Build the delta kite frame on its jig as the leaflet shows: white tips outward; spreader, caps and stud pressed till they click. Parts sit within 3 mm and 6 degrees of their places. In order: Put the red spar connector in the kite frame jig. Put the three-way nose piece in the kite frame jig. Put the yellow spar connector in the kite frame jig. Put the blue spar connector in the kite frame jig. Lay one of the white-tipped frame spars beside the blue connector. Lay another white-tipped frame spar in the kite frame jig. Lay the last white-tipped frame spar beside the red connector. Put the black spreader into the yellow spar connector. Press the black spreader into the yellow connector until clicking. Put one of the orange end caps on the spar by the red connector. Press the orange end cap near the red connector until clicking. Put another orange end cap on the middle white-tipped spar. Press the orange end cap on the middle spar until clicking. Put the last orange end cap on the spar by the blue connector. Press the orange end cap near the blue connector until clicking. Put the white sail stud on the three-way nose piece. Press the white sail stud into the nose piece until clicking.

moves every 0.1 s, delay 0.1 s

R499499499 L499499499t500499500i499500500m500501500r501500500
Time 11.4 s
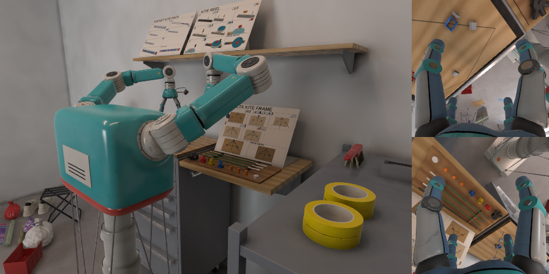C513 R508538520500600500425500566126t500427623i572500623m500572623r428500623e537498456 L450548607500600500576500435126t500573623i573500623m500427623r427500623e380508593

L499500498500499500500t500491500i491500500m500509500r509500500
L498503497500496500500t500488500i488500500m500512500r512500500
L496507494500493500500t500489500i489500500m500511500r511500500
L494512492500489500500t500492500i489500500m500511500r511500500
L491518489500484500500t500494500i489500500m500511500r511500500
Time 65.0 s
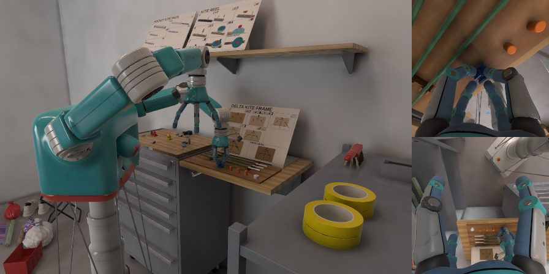C513 R492538459500600500498500600126t500427623i572500623m500572623r428500623e464499393 L516596535500600500576500435018t500515623i517500623m500483623r484500623e472521588

Lt500495500i494500500m500505500r506500500
Lt500495500i494500500m500505500r506500500
Lt500498499i497500499m500502499r503500499
Lt500495497i491500495m500508496r509500495
Lt500490494i485500491m500514492r515500491
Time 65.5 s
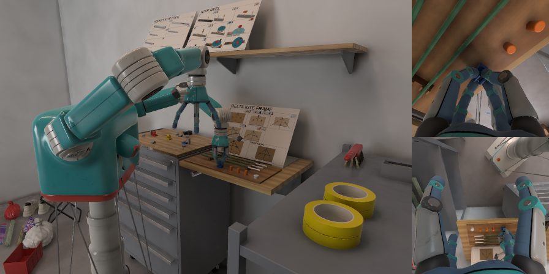C513 R492538459500600500498500600126t500427623i572500623m500572623r428500623e464499393 L516595535500600500576500435011t500512624i513500625m500487624r487500624e472521588

Lt500488493i482500489m500517490r518500489
L500496500r515500491
L500490500
L499483500i484500491m500514492
L498477501
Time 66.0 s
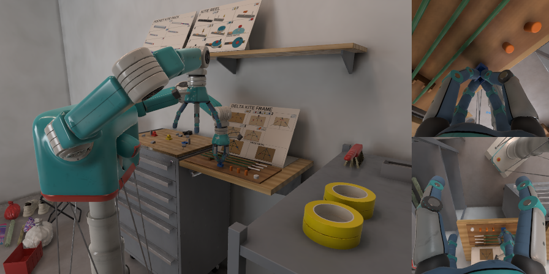C513 R493538459500600500498500600126t500427623i572500623m500572623r428500623e464499393 L516593535500600500576500435008t500510623i511500623m500489622r490500623e472520588

L495471508e491483508
L490469518
L484476532
L478485543
L475490548
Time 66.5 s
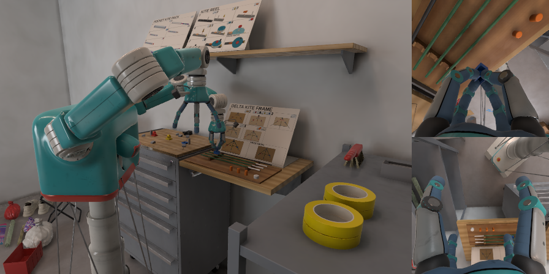C513 R492538458500600500498500600126t500427623i572500623m500572623r428500623e464499393 L511580545500600500576500435008t500510623i511500623m500489622r490500623e466513596

L475492549
L475493550
L475495550e461499535
L475496550e459500532
L475497549e458503530
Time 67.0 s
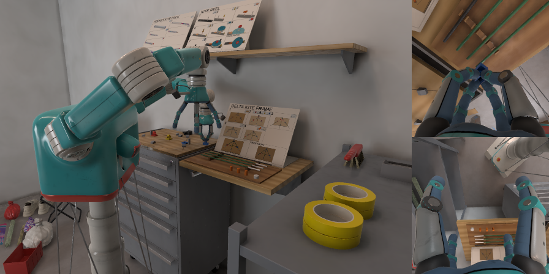C513 R492538459500600500498500600126t500427623i572500623m500572623r428500623e464499393 L498577572500600500576500435008t500510623i511500623m500489622r490500623e446511618

L475498549e457506527
L475499549e457507523
L475500549
L475501550
L475502550
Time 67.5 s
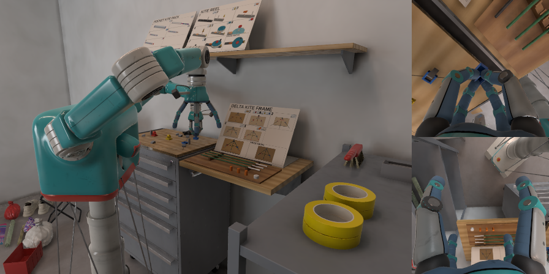C513 R492538459500600500498500600126t500427623i572500623m500572623r428500623e464498393 L484577599500600500576500435008t500510623i511500623m500489622r490500623e422514631

L475503549
L476504546
L478505543500500500500
L482504536
L486504529
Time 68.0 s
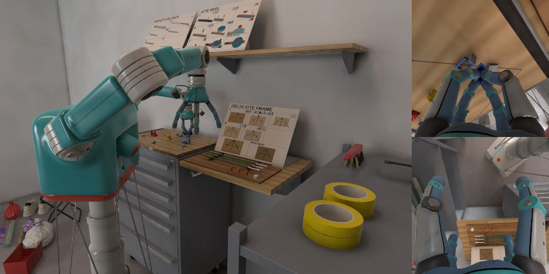C513 R492538459500600500498500600126t500427623i572500623m500572623r428500623e464498393 L471580624500600500576500435008t500510623i511500623m500489622r490500623e401519636

L490503520
L494501512
L497499505
Li485501492r514501492
L499499500
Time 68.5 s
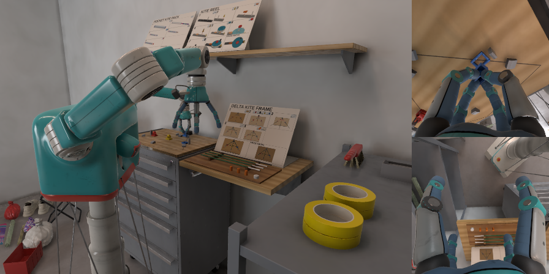C513 R492538459500600500498500600126t500427623i572500623m500572623r428500623e464498393 L467581632500600500576500435008t500510623i511500623m500489622r490500623e395520636

hold
L499499500500501500500
L500501500500502500500
L500503500499503500500
L500506500499504499500i485501492r514501492
L499510499499506499500i485501492r514501492
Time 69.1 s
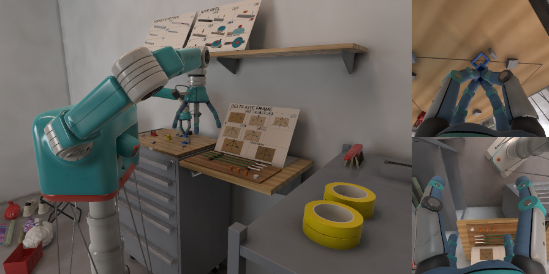C513 R492538459500600500498500600126t500427623i572500623m500572623r428500623e464498393 L467583632500600499574499432008t500510623i511500623m500489622r490500623e395520636

L499513499499505500500i485501492r514501492
L500514500i485501492r514501492
L500511500500501499500i485501492r514501492
L499508500t500492496i490501495m500509495r509501495
L498506500i490501495r509501495
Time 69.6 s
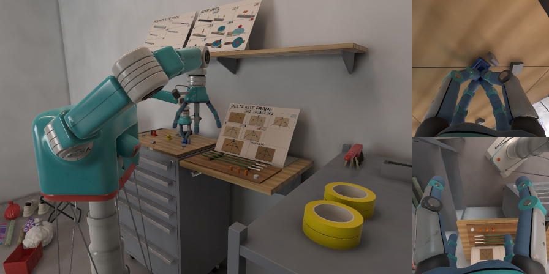C513 R492538459500600500498500600126t500427623i572500623m500572623r428500623e464498393 L468590632501600498569498428008t500510623i511500623m500489622r489500623e396520636

L499505500i490501495r510501495
L500504500t500492495i490502495r510502495
L500502500i490502495r510502495
L499500500i490502495r510502495
Lt500494497i493501496m500507496r508501496
